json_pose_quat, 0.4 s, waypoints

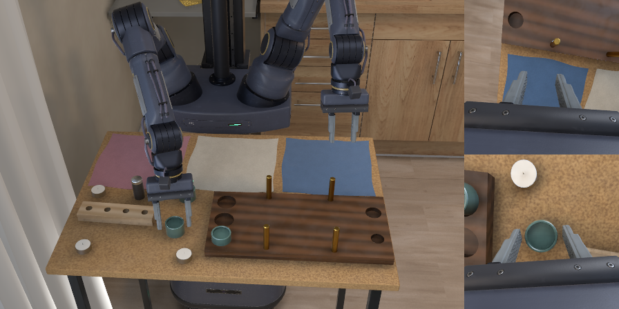R 632 -52 34, 30 6 -95, 20 -98 0, 62. L 447 362 177, 25 2 -97, 8 -100 0, 43. Base. Camera 1626 215 1026, -79 -9 -61, -9 100 -3
{"right": {"position": [0.632, -0.052, 0.034], "rotation": [0.015, -0.983, -0.099, -0.153], "gripper": 0.062}, "left": {"position": [0.447, 0.362, 0.177], "rotation": [0.006, -0.991, -0.040, -0.129], "gripper": 0.043}, "base": [0.000, 0.000, 0.000]}

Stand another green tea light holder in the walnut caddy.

{"right": {"position": [0.632, -0.052, 0.030], "gripper": 0.056}}
